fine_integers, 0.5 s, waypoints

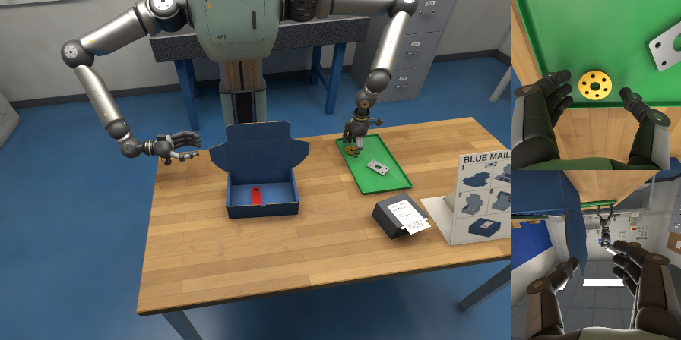R 366 -192 162, 0 100 -9, -100 0 -1, 51, tips 0 -35 145, 23 34 147, 0 33 147, -23 34 147. L 295 451 37, 0 0 -100, 100 -3 0, 74, tips 0 47 145, 23 -45 147, 0 -45 147, -23 -44 147. Base. Camera 1183 13 869, -69 1 -72, 7 100 -4
36645,-19150,16220,-12725,12701,11593,5098,0,-3529,14496,2303,3397,14683,0,3339,14711,-2303,3376,14671,29494,45148,3701,-22523,-21880,-48,7369,0,4655,14519,2303,-4480,14660,0,-4484,14686,-2303,-4433,14708,0,0,0

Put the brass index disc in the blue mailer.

36618,-19158,16230,-12726,12701,11595,5067,0,-3528,14501,2303,3424,14685,0,3285,14711,-2303,3340,14665,29488,45146,1925,-22544,-21908,-76,6987,0,4355,14519,2303,-4091,14658,0,-4115,14665,-2303,-4070,14664,-10,-6,1
